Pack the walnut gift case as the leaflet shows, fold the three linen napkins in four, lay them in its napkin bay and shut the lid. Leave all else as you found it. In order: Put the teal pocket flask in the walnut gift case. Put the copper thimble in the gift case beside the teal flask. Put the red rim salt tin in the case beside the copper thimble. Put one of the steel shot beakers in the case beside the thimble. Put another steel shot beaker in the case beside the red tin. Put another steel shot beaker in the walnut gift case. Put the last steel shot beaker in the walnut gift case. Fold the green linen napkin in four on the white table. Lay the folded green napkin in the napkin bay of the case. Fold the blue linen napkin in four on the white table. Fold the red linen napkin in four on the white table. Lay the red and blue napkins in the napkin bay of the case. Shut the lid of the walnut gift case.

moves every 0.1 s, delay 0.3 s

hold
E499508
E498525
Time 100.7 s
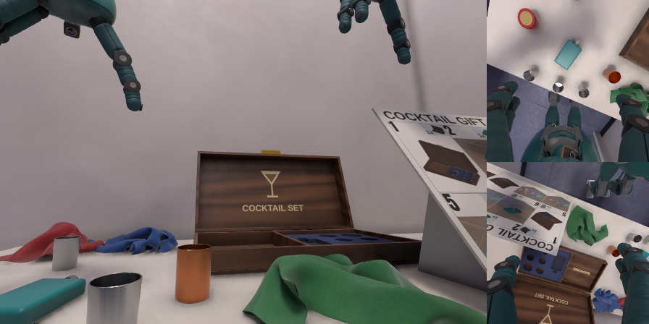C491 R549439328499600500417500444126t500425646i512574647m488574647e595418281 L448467309500600500583499556126t500575645i512426647m488426647e410428247 E466490

E497540
E497539
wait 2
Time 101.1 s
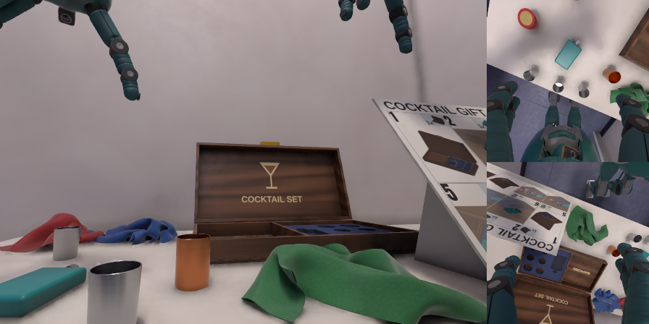C493 R550440330499600500417500445126t500425646i512574647m488574647e596419283 L449469311500600500583499555126t500575645i512426647m488426647e411429249 E466495

hold
hold
hold
hold
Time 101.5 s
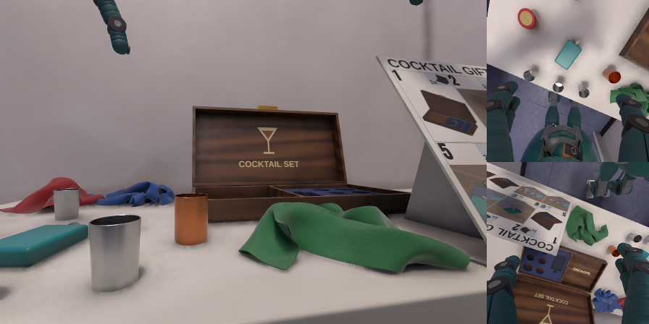C499 R552433328499600500417500445126t500425646i512574647m488574647e597412281 L451461310500600500584499555126t500575645i512426647m488426647e412422248 E466500

hold
B500500496
B500500485
B500500469
B500500453
B500500441
B500500434
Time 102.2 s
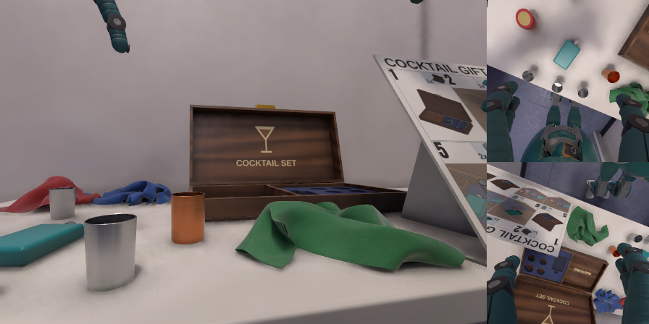C499 R554433327499600500415500447126t500425646i512574647m488574647e600412278 L453461311500600500585499553126t500575645i512426647m488426647e414422252 E466500

B500500431
B500500434
B500500440
B500500450
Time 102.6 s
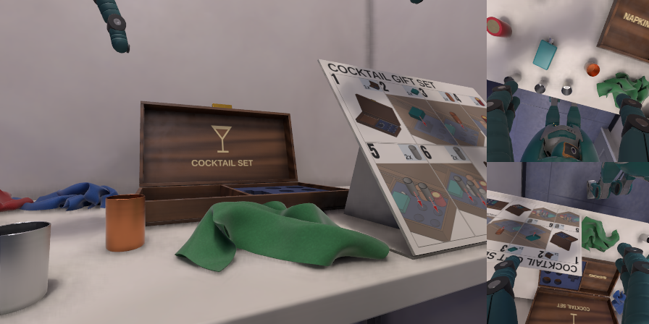C500 R557435326499600500415499447126t500425646i512574647m488574647e603414275 L455463310500600500585500552126t500575645i512426647m488426647e416424253 E466500

B500500464
B500500481
hold
hold
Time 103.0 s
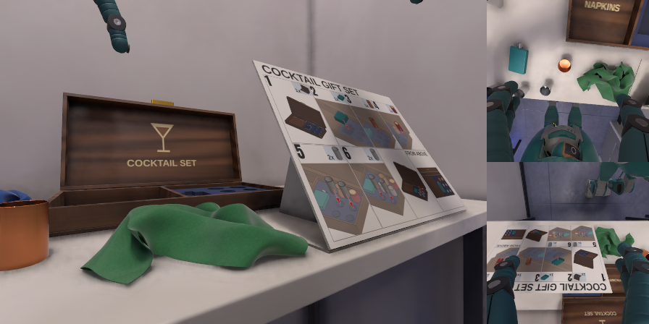C500 R549434324499600500416499446126t500425646i512574647m488574647e594413276 L448462307500600500584500554126t500575645i512426647m488426647e408423247 E466500

hold
hold
hold
R500498500 L500498500
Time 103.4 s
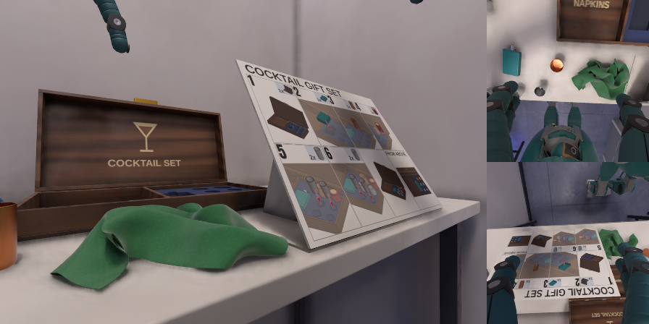C499 R550434329499600500417500444126t500425646i512574647m488574647e596413283 L450463309500600500583500556126t500575645i512426647m488426647e412423247 E466500

R501492499e500491496 L500491499e499499503
R501484498501500501500e501482494 L501482499501500501500e499495504
R501477498e501476494 L501475499e501488502
R502472498e498473494 L501471498e504484501
R501472498501500500500e498472494 L501472499501500500500e505482499
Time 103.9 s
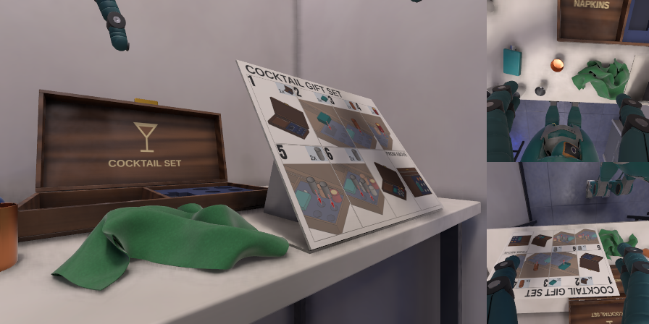C499 R551432329499600501417499444126t500425646i512574647m488574647e596410281 L450460309500600501583500556126t500575645i512426647m488426647e412422248 E466500

R501476498e501474494 L501476499e505481498
R501479499e502474494 L500479499e506480497
R501479499500500501500e501473493 L501478499e507479496
R501480499e501473493 L501479500500500501500e509480495
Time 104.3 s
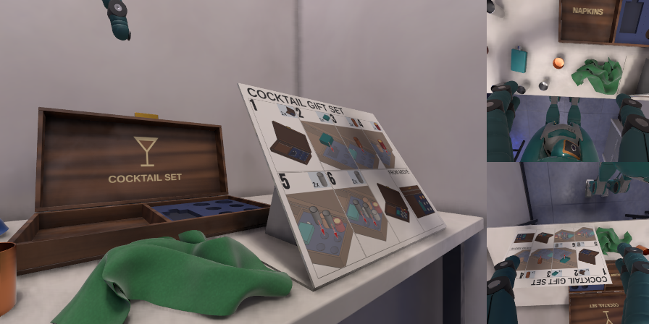C500 R549431325498600502418500443126t500425646i512574647m488574647e594409276 L448459305499600502582499557126t500575645i512426647m488426647e412426244 E466500

R501479499e501474494 L500479500e510480495
R500480500e500474495 L500481500e511481494
R499483502e499475497 L499484501e513484494
R498489504499500499500e498477499 L498491502499500499500e514488494
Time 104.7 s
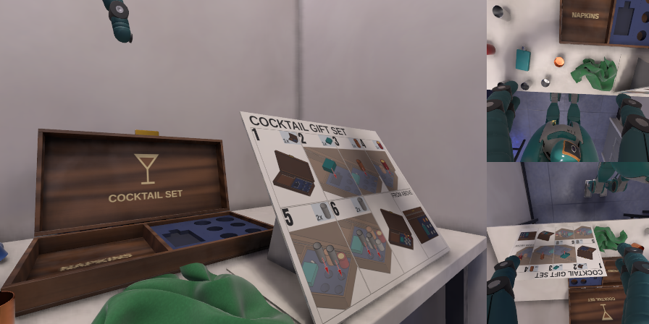C500 R552432325498600502417499444126t500425646i512574647m488574647e597408273 L451460305499600502583500556126t500575645i512426647m488426647e418427243 E466500

R496497506e496484502 L497500504498500498500e512495497
R496503506499500499500 L498506504e505502501
hold
hold
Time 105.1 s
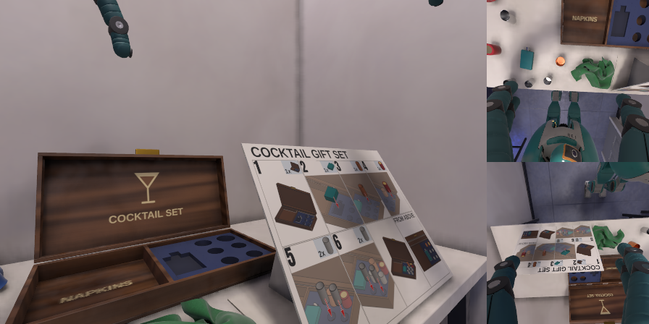C500 R553439323499600501418500443126t500425646i512574647m488574647e597412270 L452467303500600501583500556126t500575645i512426647m488426647e426435238 E466500

hold
L501497498
E507505
E530517
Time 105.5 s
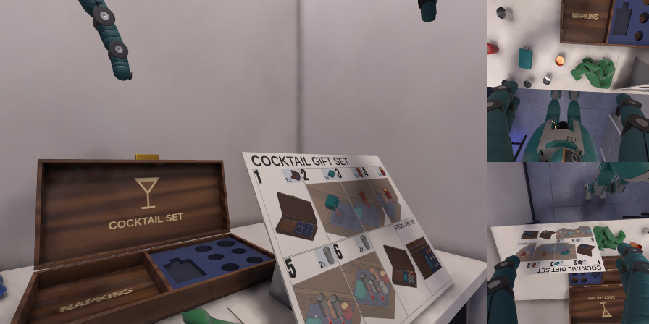C500 R549444322500600500417500444126t500425646i512574647m488574647e593416268 L448473302501600500583499556126t500575645i512426647m488426647e422440237 E466500

E563535
E596553
E621567
E632574
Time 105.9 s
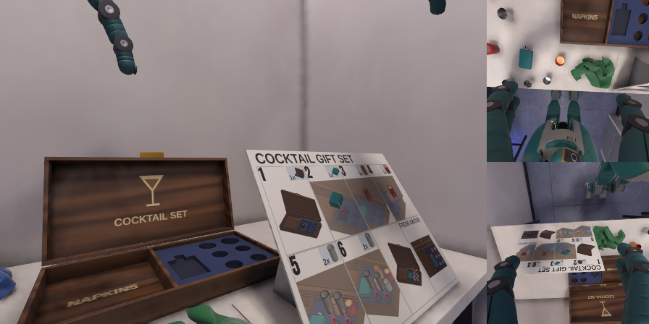C500 R551444321500600500416500445126t500425646i512574647m488574647e593416267 L449472303500600500584499554126t500575645i512426647m488426647e422440238 E469502

E628571
E608560
E575541
hold
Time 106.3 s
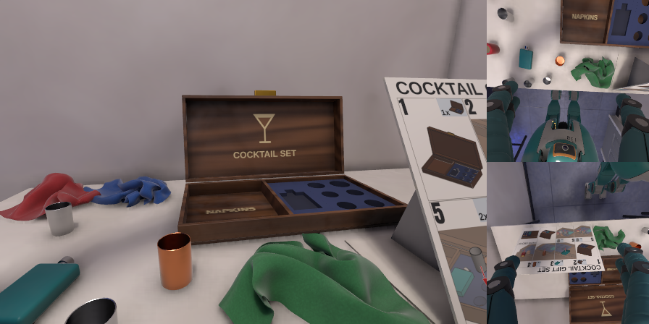C513 R585433296500600501402500481126t500425646i512574647m488574647e604405229 L485462318501600500598499518126t500575645i512426647m488426647e434430268 E498518

hold
hold
hold
hold
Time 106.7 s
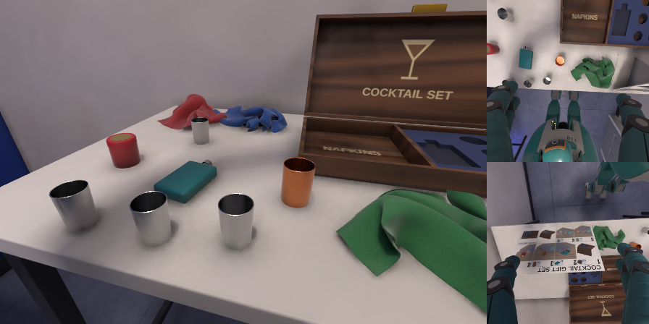C527 R609432249500600501403500526126t500425646i512574647m488574647e598404182 L528460313501600500597499474126t500575645i512426647m488426647e462428290 E517528

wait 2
L498502501t500492500i500509500m500509500
L495505502t500488500i500512500m500512500e493499501
L490511503500501500500t500489500i500511500m500511500e486498503
L485515504500502500500t500491500i500511500m500511500e480501506
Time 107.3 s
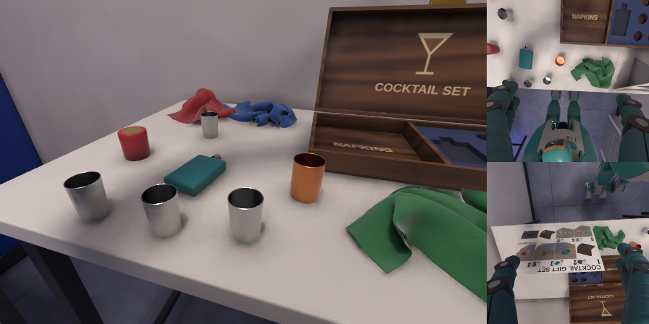C528 R609433249500600501404500528126t500425646i512574647m488574647e596405182 L529462314501600500596499472126t500573646i512429647m488429647e462429293 E517529

L479523507499502500500t500493500i500511500m500511500
L476525508500503500500t500494500i500511500m500511500
L473529509500503500500t500494500i500504500m500504500
L470532509500503500500t500494500i500504500m500504500
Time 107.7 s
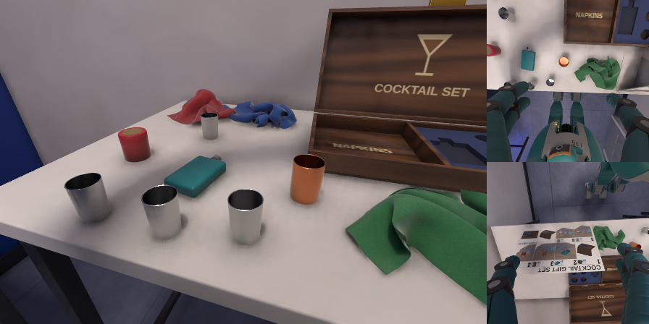C528 R610432246500600501404500529126t500425646i512574647m488574647e596404178 L525467314500600500595500468098t500559646i512444647m488444647e455430295 E517529

L469533510500503500500t500497500i500500499m500500499
L469533510500503500500t500498500i500506500m500506500
L469532510500503500500i500502500m500502500
L469533510500503501500t500498500i500502500m500502500
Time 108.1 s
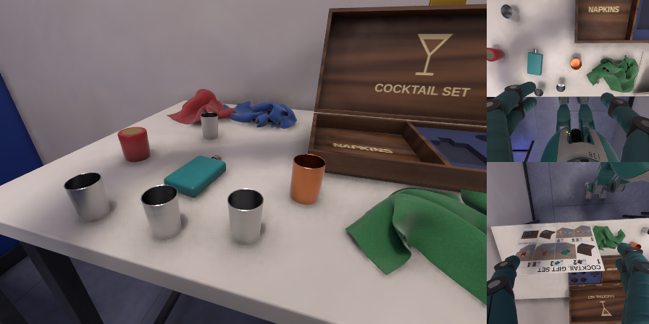C528 R610432246500600501404500529126t500425646i512574647m488574647e596404178 L513481318501600500593500464085t500553646i512450647m488450647e441437299 E517529

L470533509499503501500t500488500i500509500m500509500
L470533509499503500500t500497500i500499500m500499500
L470534510500503500500t500500499
L471535510500503500500
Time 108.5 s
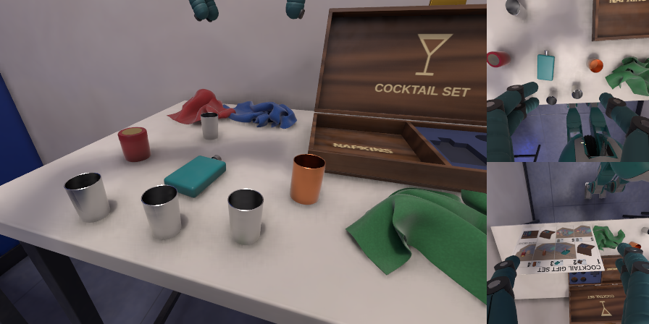C528 R610432246500600501404500529126t500425646i512574647m488574647e596404178 L499495322500600500592500460077t500549646i512455647m488455647e428444301 E517529

L476537508500503500500
L480539506t500501500
L486539504500502500500
L491538503
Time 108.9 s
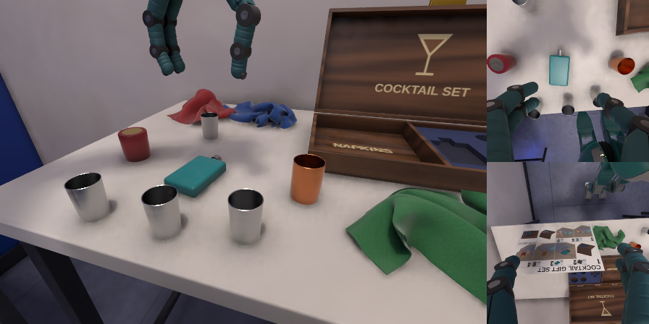C528 R610432246500600501404500529126t500425646i512574647m488574647e596404178 L487511326500600500590500456079t500549645i512452647m488452647e417452300 E517529

L496532501
L499525500
L500516500
L500510500
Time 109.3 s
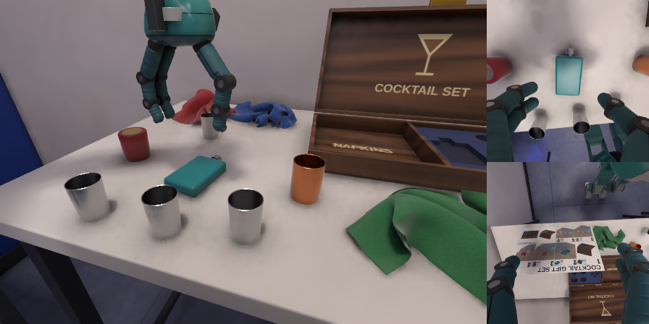C528 R610432246500600501404500529126t500425646i512574647m488574647e596404178 L483527328500600500589500454080t500549645i512452647m488452647e414460300 E517529

L500504500
hold
L500500500
hold
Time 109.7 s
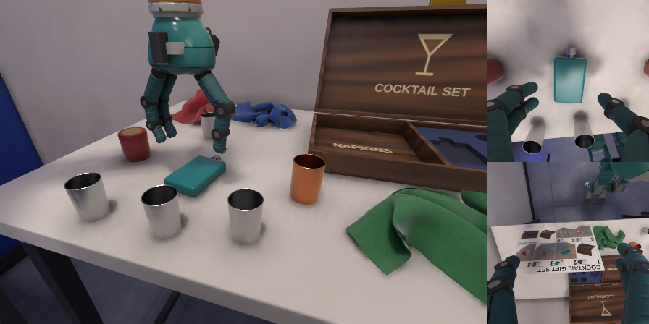C528 R610432246500600501404500529126t500425646i512574647m488574647e596404178 L483532328500600500589500454080t500549645i512452647m488452647e414462301 E517529

Lt500496500i500504500m500504500
L500502500t500493500
L500506500t500497500i500503500m500503500
L501511500t500494500i500505500m500505500
L501515501t500501500i500501500m500501500
L501518501t500501500
L500519501
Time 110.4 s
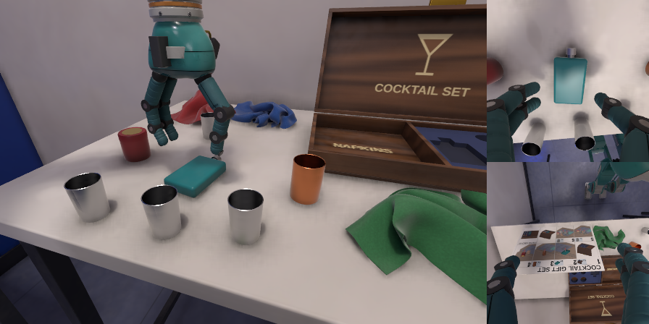C528 R610432246500600501404500529126t500425646i512574647m488574647e596404178 L483534328500600500589500454072t500545645i512455647m488455647e414464301 E517529

L500518501
L501517501
L501512500
L500508500
